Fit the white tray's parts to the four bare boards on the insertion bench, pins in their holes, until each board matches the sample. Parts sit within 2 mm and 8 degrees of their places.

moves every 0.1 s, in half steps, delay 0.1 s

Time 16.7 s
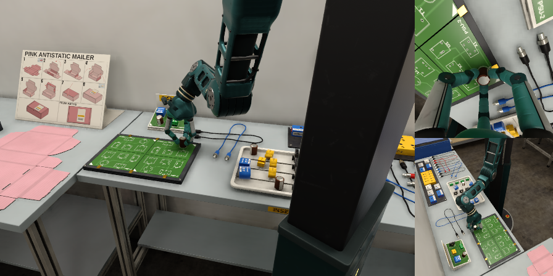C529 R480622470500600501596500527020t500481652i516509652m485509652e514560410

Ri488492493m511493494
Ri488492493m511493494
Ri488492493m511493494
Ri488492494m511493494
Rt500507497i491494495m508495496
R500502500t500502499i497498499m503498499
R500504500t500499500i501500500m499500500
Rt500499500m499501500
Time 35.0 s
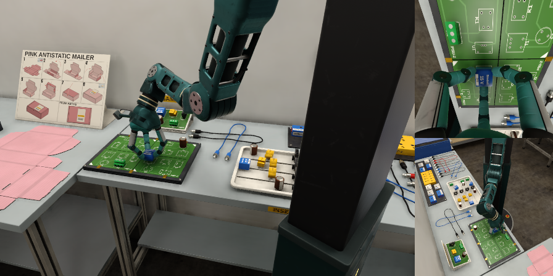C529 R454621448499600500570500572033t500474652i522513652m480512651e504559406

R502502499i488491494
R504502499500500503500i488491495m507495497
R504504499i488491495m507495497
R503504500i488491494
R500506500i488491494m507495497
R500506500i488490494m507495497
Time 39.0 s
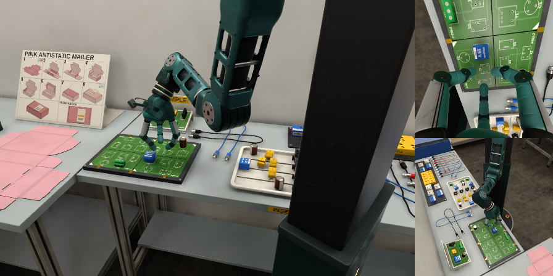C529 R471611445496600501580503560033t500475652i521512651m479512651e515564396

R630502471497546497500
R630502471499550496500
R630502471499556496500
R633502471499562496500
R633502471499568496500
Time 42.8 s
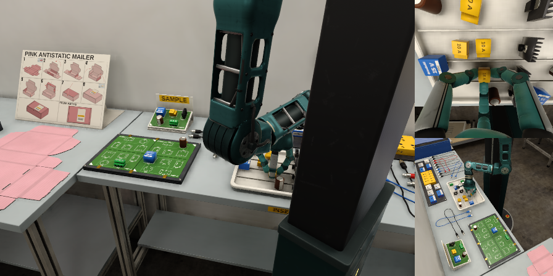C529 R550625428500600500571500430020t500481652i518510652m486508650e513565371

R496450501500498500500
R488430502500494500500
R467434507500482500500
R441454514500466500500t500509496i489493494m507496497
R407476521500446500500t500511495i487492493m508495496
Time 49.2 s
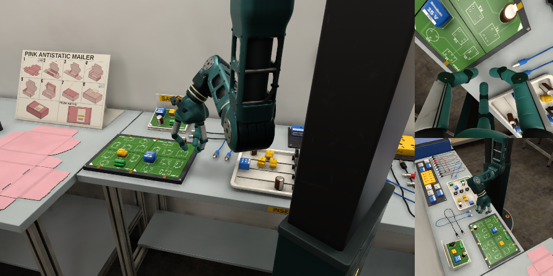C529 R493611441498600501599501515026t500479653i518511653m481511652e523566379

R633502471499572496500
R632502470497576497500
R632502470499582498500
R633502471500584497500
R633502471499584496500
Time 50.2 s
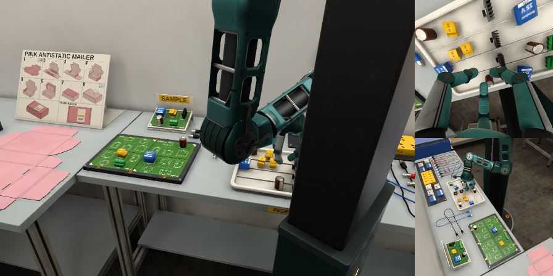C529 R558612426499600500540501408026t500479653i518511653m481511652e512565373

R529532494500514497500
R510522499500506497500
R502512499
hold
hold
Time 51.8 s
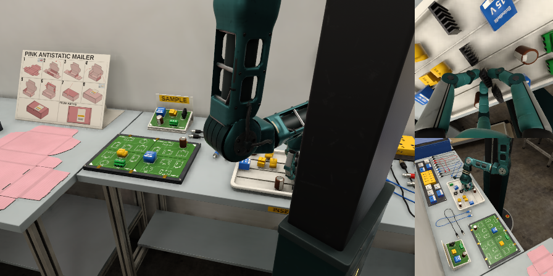C529 R566625425500600500526500403017t500484653i515509653m485509653e513565374

Rt500508496i488493493m510494494
Rt500508496i487493493m510494494
Rt500508497i486492493m509495496
Rm507497497
Ri487492493
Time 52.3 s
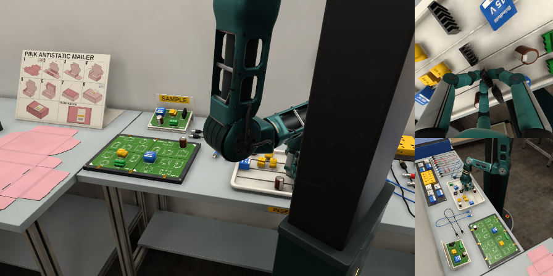C529 R566625424500600500526500403011t500488651i514508653m489506650e513565374

Rt500505497m506497497
Rm506498497
R500498500i487492493m505498498
R500490500m506498498
R500476500i486491492m507498497
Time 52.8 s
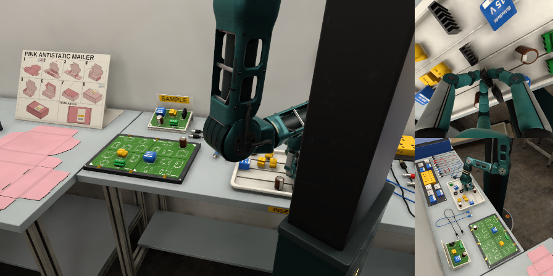C529 R566624425500600500526500403011t500488651i514508653m489506651e513565374

R499450498500498500500i486491492m507498497
R496428501500494500500i486491492m507498497
R488420505500482497500t501505498i486491492m507499497
R479428510503466495500t501505498i486491492m507499497
R466452513506446492500t501505498i486491492m507499497
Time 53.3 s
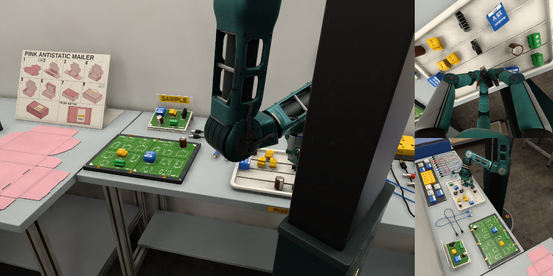C529 R564607425503600502538501408011t500488651i514508653m489506651e514565375

R456476516507432489500t501505498i486491492m507499497
R449494520507422484500t501505498i486491492m507500497
R447500521509418479500t501504498i486491492m506500498
R447500521509416477500t501504498i486491492m506500498
R446500522511416475500t501504498i487491492m505501498
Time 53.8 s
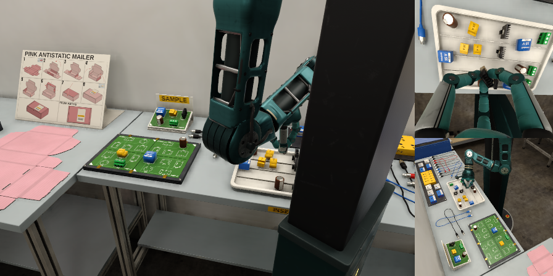C529 R553604430512598512584496446011t500488651i514508653m489506651e513565372

R444500524511416473500t501503498i487491492m505501498
R444502524511416470500t501503498i487491492m505501498
R443502522508418467500t501504498i487491492m505501498
R442500521507420465500t501505498i486491492m506501498
R440500522504420465500t501505498i486490491m507501498
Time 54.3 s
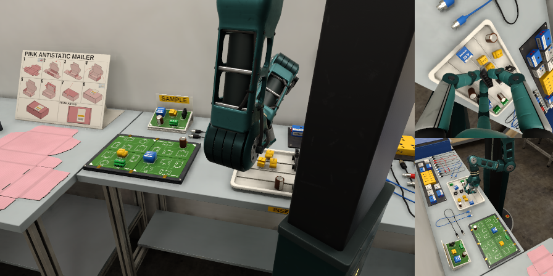C529 R539605436522592533595472515011t500487651i514508652m489507650e513564364

R439500521504420465500t501505498i485490491m507501498
R439500518503420463500t501504498i485490491m507501498
R439500515503422463500t501504498i485490491m506501498
R438500513505422462500t501504498i485490491m506502498
R438500511505422462500t501504498i485490491m506502498
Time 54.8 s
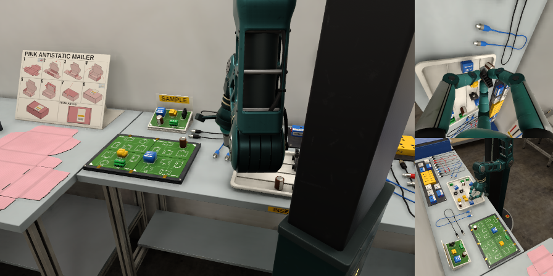C529 R523604441521583552550445567011t500488651i514508652m489506651e523563359

R439500505505424462500t501504498i485490491m506502498
R442502502505426462500t501504498i485490491m506502498
R443502501506426461500t501504498i485490491m506502498
R444502503506426464500t501504498i485490491m506502498
R444502503503426463500t501504498i485490491m506502498
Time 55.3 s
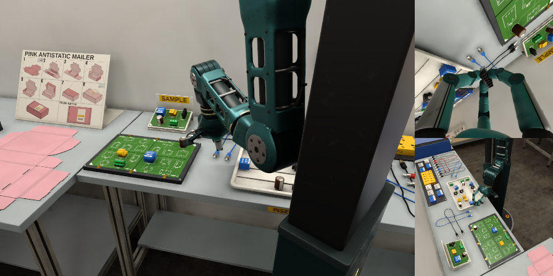C529 R508604443507574566478436574011t500488651i514508652m489507651e532563362

R446500504503426463500t501504498i485490490m506502498
R447498506500428466500t501504498i485489490m506502498
R447498506497428466500t501504498i485489490m506502498
R448498507492428465500t501504498i485489491m506502499
R448498507487428466500t501504498i485489491m506502499
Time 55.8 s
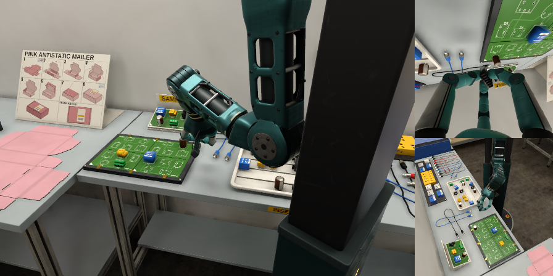C529 R492604444485576563417456534011t500487651i514508652m489507650e533564370

R450498509481430469500t501504498i485489491m506502499
R451500510477432473500t501504498i485489491m507502498
R455502512475442477500t501504498i485489491m507502498
R464504510476454481500t501504498i485489491m507502498
R477510507485470489500t501504498i485489491m507502498
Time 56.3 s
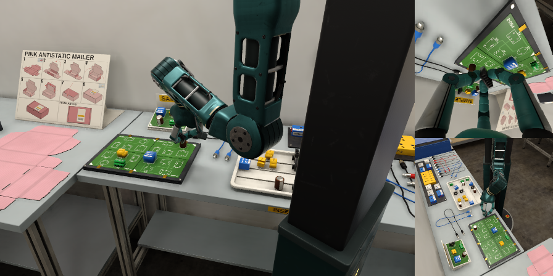C529 R480605446477591535403479490011t500487651i514508652m489507651e522566380

R488514502495484497500t501504498i485489491m507502498
R496512498500494500500t501504498i485489491m507502498
Rt501504498i485489491m507502498
Rt501504498i485489491m507502498
Rt501504498i485489491m507502498
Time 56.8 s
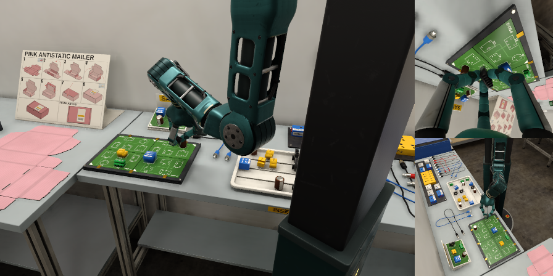C529 R478607446476592532403480483011t500487651i514508652m489507651e522566381

R500500500500498500500t501504498i485489491m507502498
R497500500499494498500t501504498i485489491m507502498
R491498502497488497500t501504498i485489491m507502498
R478498505493470495500t501504498i485489491m507502498
R464500510491450492500t501504498i485489491m507502498
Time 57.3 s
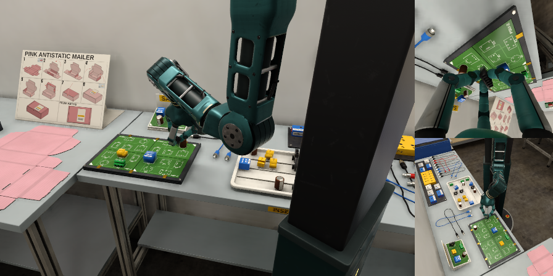C529 R477607446475593529404482477011t500487651i514508652m489507651e521566381

R449500511488430486500t501504498i485489491m507502498
R439500512489418483500t501504498i485489491m507502498
R434498512490412479500t501504498i485489491m507502498
R434498512493412480500t501504498i485489491m507502498
R432498510498412479500t501504498i485489491m507502498
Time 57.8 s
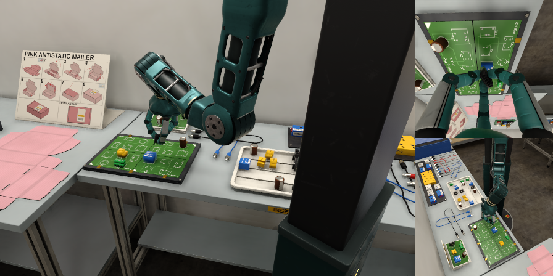C529 R461607448480598501442489419011t500487651i514508652m489507651e510564391

R432500510500412479500t501504498i485489491m507502498
R434500509505414478500t501504498i485489491m507502498
R436504507506416479500t501504498i485489491m507502498
R446520507509428482500t501504498i485489491m507502498
R455538506508442488500t501504498i485489491m507502498
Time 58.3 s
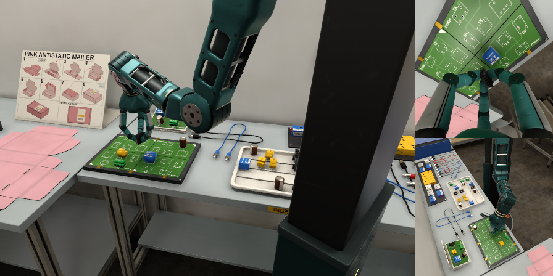C529 R445609451502600497511496401011t500487651i514508652m489507651e499560397

R473556502506464495500t501504498i485489491m507502498
R487562500504482499500t501504498i485489490m507502497
R497550500t501504498i485489490m507502497
R500530500t501504498i485489491m507503498
Rt501504498i485489491m507503498
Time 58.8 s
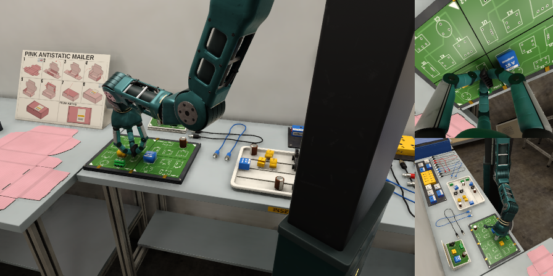C529 R441620451506600500529499404011t500487651i514508652m489507650e497560397

R502504499t501504498i485489491m507503498
Rt501504498i485489491m507502498
Rt501504498i485489491m507502498
Rt501504498i485489491m507502498
R501502502498500501500t501504498i485489491m507502498
R501506502t501504498i485489491m507502498
R503508500t501504498i485489491m507502498
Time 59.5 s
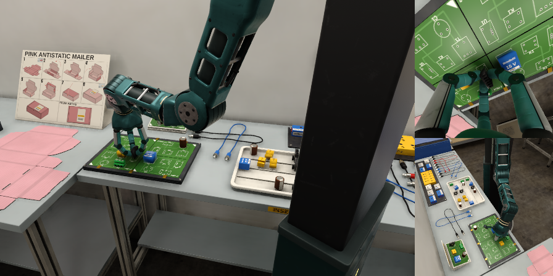C529 R441621451505600500528499404011t500487651i514508652m489507651e498560397

R500508500t501504498i485489491m507502498
Rt501504498i485489491m507502498
R500502500t501504498i485489491m507502498
Rt501504498i485489491m507502498
Rt501504498i485489491m507502498
Rt501504498i485489491m507502498
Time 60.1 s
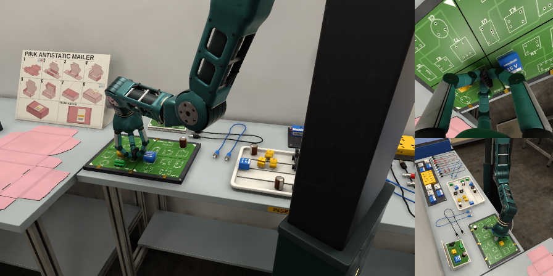C529 R442623451505600500528499404011t500487651i514508652m489507651e498560397

Rt501504498i485489491m507502498
Rt501503499i489492494m505501499
R500502500t500501500i496497498m502501500
Rt500499500i501500500m499500500
Rt500499500m499501500
Rt500498500i501501500m498501500
Rt500497500i501501499m497502500
R500498500t500496500i502501499m496502500
R500488500i503501499
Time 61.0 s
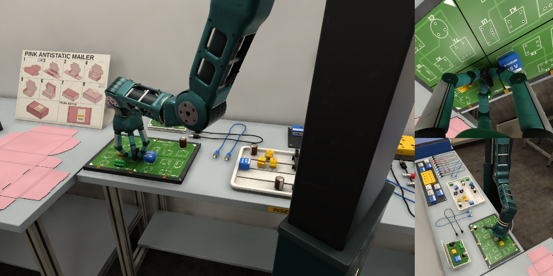C529 R441623451505600500528499404017t500485651i517510653m486508651e498560397

R502474499t500497500
R507454499t500492501i506503501m493504501
R520440499500502500500t500487501i509505500m489507501
R550452497500506500500t500488501i508505500
R583474495498510501500m493504501
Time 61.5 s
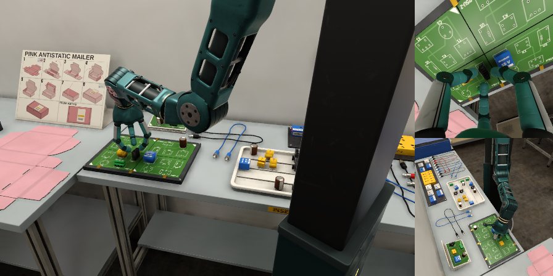C529 R444613451504600500527499404037t500473652i524514652m477513652e501562395

R616492491498516501500
R631498491500522500500t500499500
R642502488500528500500
R640500489500530500500
R640500489500534500500
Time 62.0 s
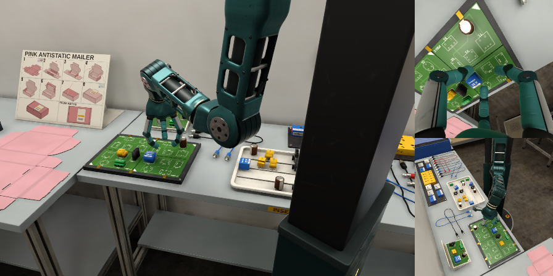C529 R472611449503600499512499401047t500468652i528516652m473516652e517565385

R641502490502538499500
R641502490502544499500
R641500490502548499500
R641500490499550498500
R641502490499552498500
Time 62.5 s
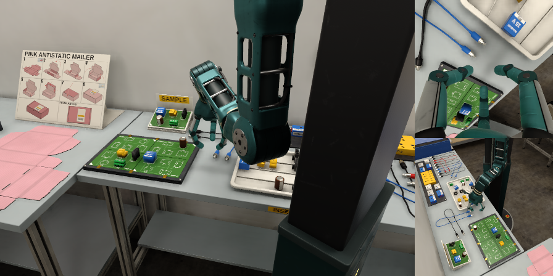C529 R511611446501600499473499404047t500468652i528516652m473516652e526565367

R641502490500554497500
R643500492503556497500
R643500492502554499500
R644500491500552497500
R644502491500548497500
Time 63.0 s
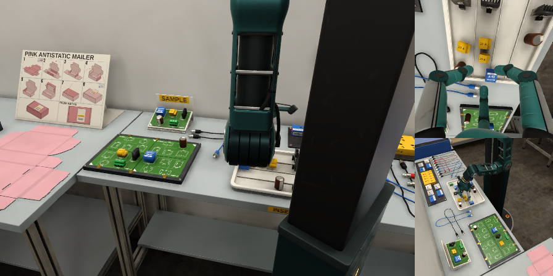C529 R543611444499600499435499424047t500468652i528516652m473516652e520565367

R643502492500542497500
R638502493500536497500
R627502492500532497500
R600516494500524497500
R567530496500514497500
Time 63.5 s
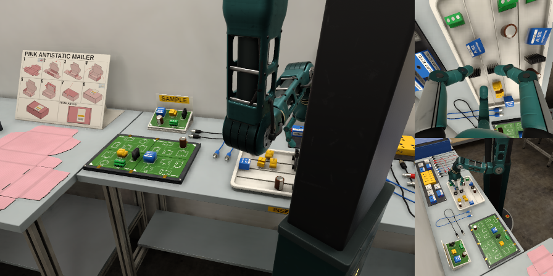C529 R581612441499600500411499454047t500468652i528516652m473516652e525565383

R534532500
R513524502500502497500
R503512500
R500504500
hold
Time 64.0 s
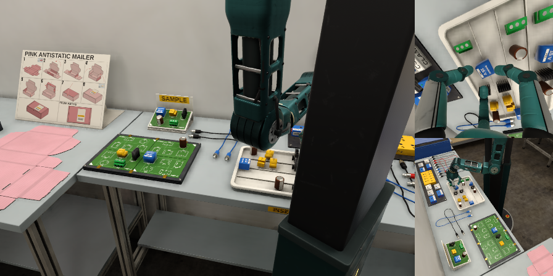C529 R587618441500600500409500458047t500468652i528516652m473516652e527565385

hold
hold
R500506500500502500500
R501514502500504500500
R501526502
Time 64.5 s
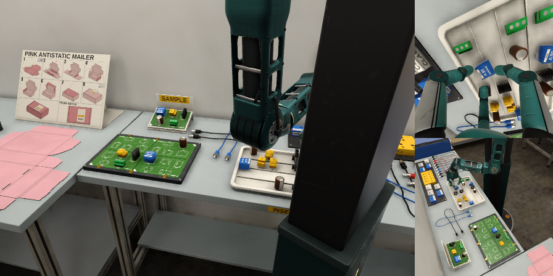C529 R587619441500600500409500458047t500468652i528516652m473516652e527565385

R500532500500502500500t500503500i498499500m502499500
R500528500t500505500i496498500m504498500
R500520500
Rt500505500i496498500m504498500
Rt500505500i496498500m504498500
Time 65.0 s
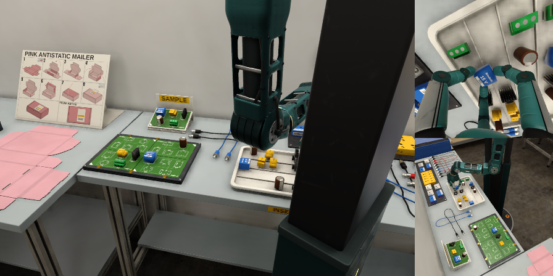C529 R588625441500600500408500460039t500473652i524514652m476514652e527565385

R500500500t500501500i499500500m501499500
Rt500503498i495497498m506497497
Rt500507497i490495496m510494496
Rt500509496i488493495m512493494
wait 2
R500490500t500509496i491495496
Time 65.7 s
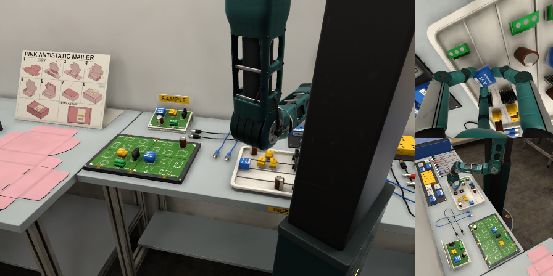C529 R588625441500600500408500460034t500475652i521512651m478513652e527565385

R500476500m511493495
R498450501t500510496
R493430501i490494496m512493495
R473430505500504500500
R448446510500506500500
